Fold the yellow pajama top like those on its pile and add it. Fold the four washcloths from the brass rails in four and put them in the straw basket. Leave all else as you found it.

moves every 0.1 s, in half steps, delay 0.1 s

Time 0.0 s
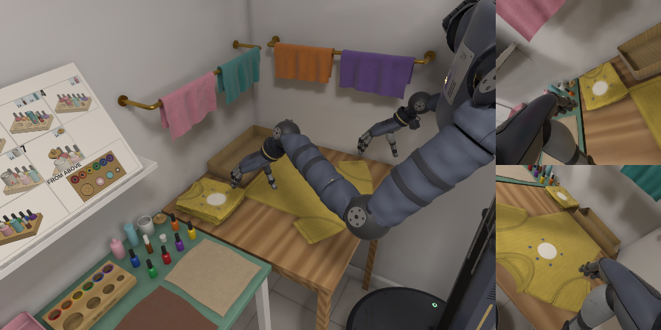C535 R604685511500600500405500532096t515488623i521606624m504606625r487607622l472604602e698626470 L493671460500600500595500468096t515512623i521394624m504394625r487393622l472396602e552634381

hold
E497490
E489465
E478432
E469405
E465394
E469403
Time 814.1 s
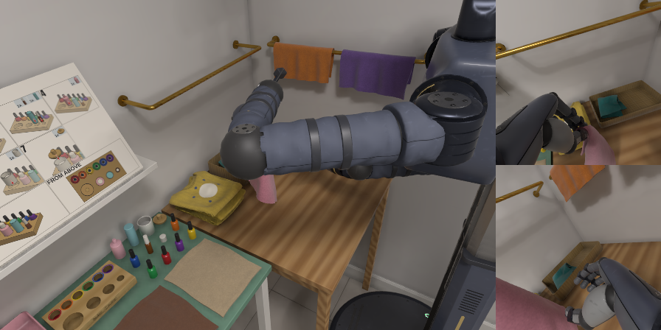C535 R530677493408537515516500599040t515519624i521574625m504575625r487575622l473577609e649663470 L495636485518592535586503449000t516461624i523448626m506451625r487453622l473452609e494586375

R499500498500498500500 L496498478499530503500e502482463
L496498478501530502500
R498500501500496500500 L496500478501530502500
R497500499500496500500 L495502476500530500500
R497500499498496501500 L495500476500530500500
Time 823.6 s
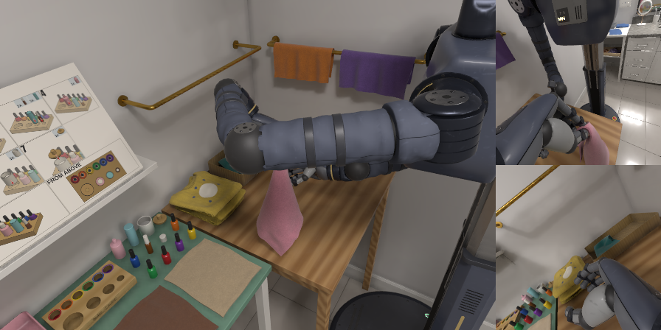C535 R517677471411529466464501593040t515519625i521574625m504575625r487575622l473577609e646663486 L511638443508591459402500481000t517461624i522448626m503454624r487453622l473452609e494591385

hold
hold
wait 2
R499500498501496502500t500503500i500497500m500497500r500497500l500497500
R501502497501492502500t500508499m500498500 L500500500500502500500
R501502497499486503500t500503500m500497500
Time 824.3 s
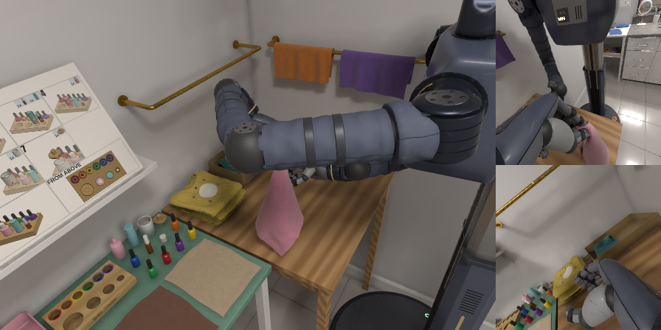C535 R517677471411529465463500593039t515520625i521574625m504574625r487574622l473576609e646663486 L511638443508591459402500481000t517461624i522448626m503454624r487453622l473452609e494591385

R499502498499482503500t500508499i500496500m500497500 L502500499499504498500
R498502496500480504500t500498500i500500501m500499500 L502500499499504498500
R500504496500480504500i500501500 L501500497499504498500m502509495
R498502496500478504500 L501500497499506498500
R497502495500478504500e501496520 L501500497
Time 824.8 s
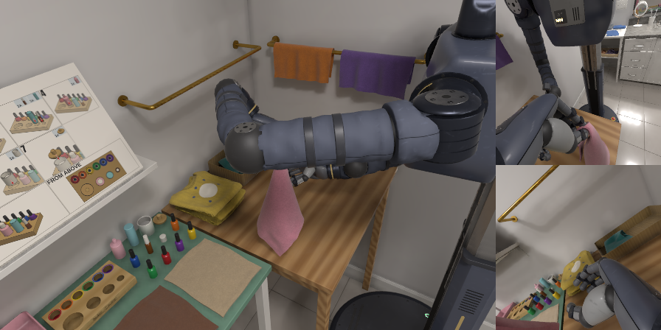C535 R517677470416526453451499587031t515525624i521571626m504571625r487572622l473574609e646661494 L511638443508591458401501484000t517461624i522448626m503454624r487453622l473452609e495591386

R497504495500478504500e503498505 L499500498502504499500
R499504494500478504500 L501500497502504499500
R499502494500478504500 L501498497499506498500
R497502495500478504500 L501500497499506498500
R498502496500478504500 L500500500499504498500
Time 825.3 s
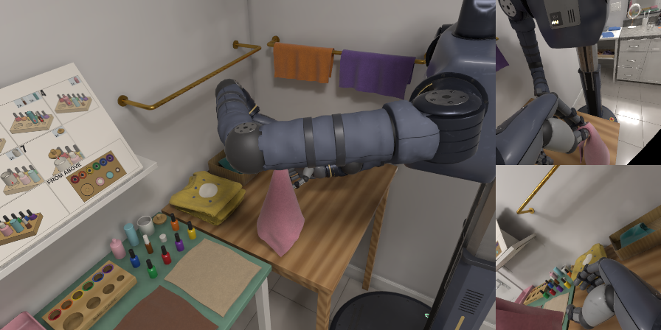C535 R517678467427523435433497574034t515522624i521571625m504571625r487572622l473574609e645660499 L511638442507591458401502489000t518461624i523448626m506454624r487453622l473452609e495591386

R498502496500478504500 L501500497499504498500
R497502495500478504500 L501498497501506497500e499488503
R497502495501478506500 L501500497e498482505
R497502495501478506500 L501500497500504500500e499484503
R497502495500478504500 L501500497500504500500e499488503
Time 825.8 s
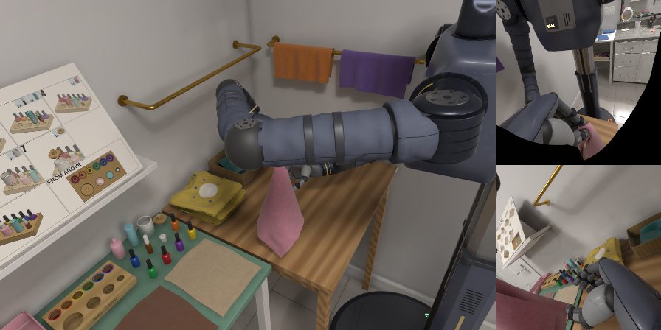C535 R517679466439520423421494561034t515522624i521571625m504571625r487572622l473574609e642659504 L511638441507591458400504493000t518461624i523448626m506454624r487453622l473452609e495589387

R497504495500478504500 L501500497499506498500e500492504
R497504493500478504500
R495502494500478504500 L500498500501504497500
R497502493500478504500 L501498497501504497500
R497502493500478504500 L501500497499506498500
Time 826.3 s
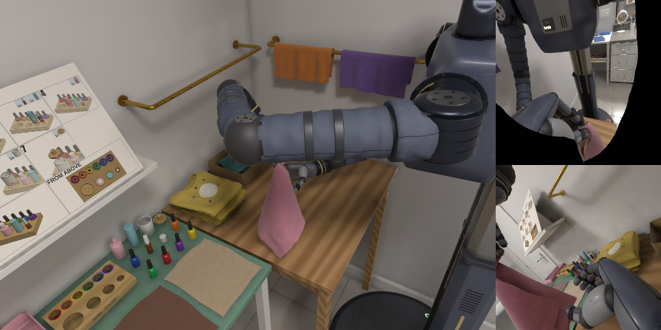C535 R517679463457517411410489541034t515522624i521571625m504571625r487572622l473574609e636659508 L511638441506590458400505497000t518461624i523448626m506454624r487453622l473452609e494588388

R497500493500478504500 L501500497500506500500
R497502495500478504500 L502500499500504500500
R497502495500478504500 L501500497499504498500e500492504
R497502493500478504500 L501500497499506498500e500482504
R496502491500478504500 Le500484504
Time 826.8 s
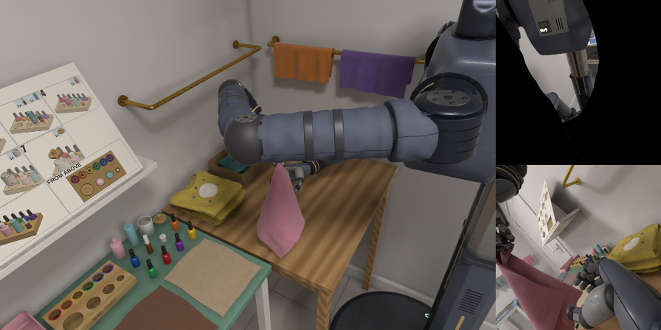C535 R517680461475515404404485522034t515522624i521572625m504571625r487572622l473574609e628658510 L511638440505590457400507501000t518461624i523448626m506454624r487453622l473452609e495587388

R496502491500478504500 L501500497501504497500
R497500493501478506500 L501498497501504497500
R497502493502480504500 L501500497501504497500
R497502493502482504500 L499500498500504500500
R497502495500486504500 L502500499500504500500
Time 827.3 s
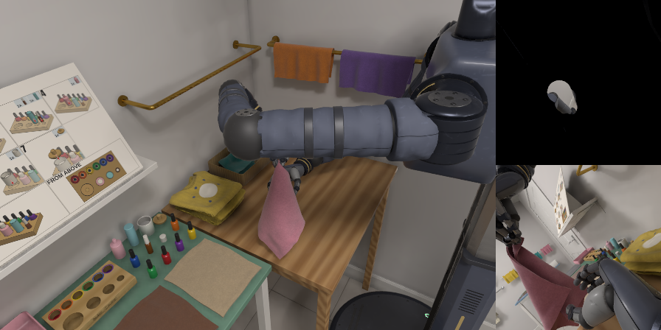C535 R516680459494515401402481503034t515522624i521572625m504571625r487572622l473574609e618657512 L511638440505590458400508505000t518461624i523448626m506454624r487453622l473452609e495586389

R499502498499490503500
hold
hold
hold
hold
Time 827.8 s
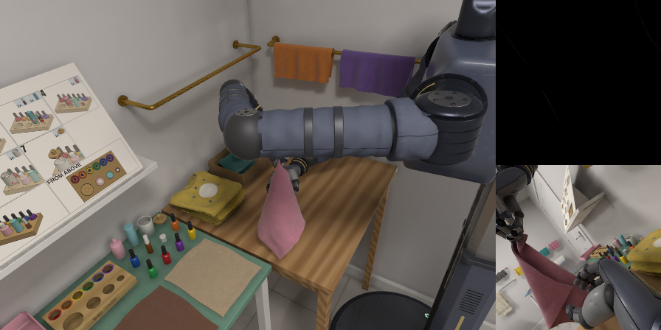C535 R516681458502515401402479495034t515522624i521572625m504571625r487572622l473574609e613656512 L512638439505590458401508507000t518461624i523448626m506454624r487453622l473452609e495586389

hold
hold
hold
hold
hold
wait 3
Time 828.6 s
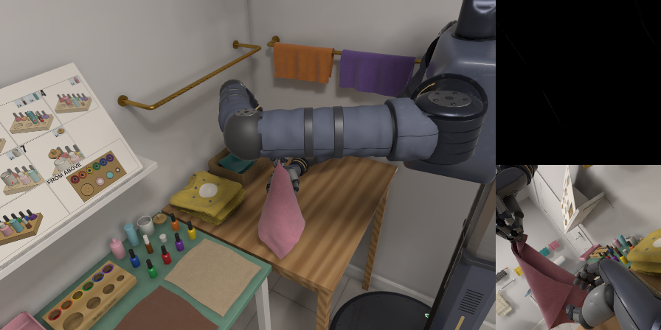C535 R516681458501515401402479496034t515522624i521572625m504571625r487572622l473574609e613656512 L512638439505590458401508507000t518461624i523448626m506454624r487453622l473452609e495586389

hold
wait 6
R497498495
R496498491
R494496487
R491496486
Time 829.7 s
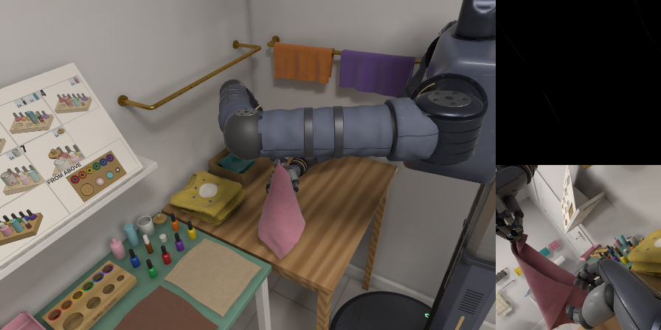C535 R516680458501515401402479496034t515522624i521572625m504571625r487572622l473574609e613656511 L512638439505590458401508507000t518461624i523448626m506454624r487453622l473452609e495586389

R490496483
R490498483
R492498484
R492496484
R495496485
